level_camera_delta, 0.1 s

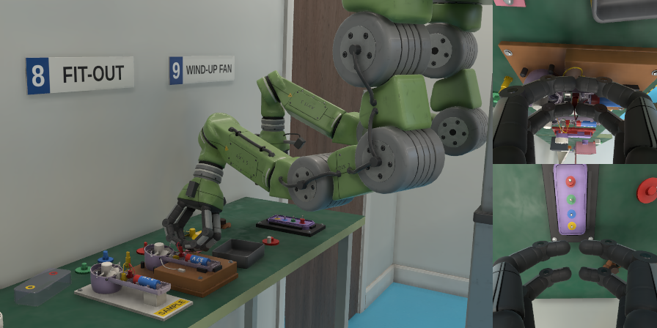R 71 354 1540, 0 100 0, -51 0 -86, 9, tips 18 -12 130, 18 13 130, -18 12 130, -18 -12 131. L -116 407 1185, -25 89 -38, 86 2 -52, 0, tips 18 7 130, 18 -6 130, -18 -9 132, -18 9 132. Base. Camera 1255, 0 19 98, 100 -2 0

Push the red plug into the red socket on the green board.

R500500500500500500501t500500500i500500500m500500500r500500499 L499503499500500500501t500499499i500502498m500505498r500495497 B500500500
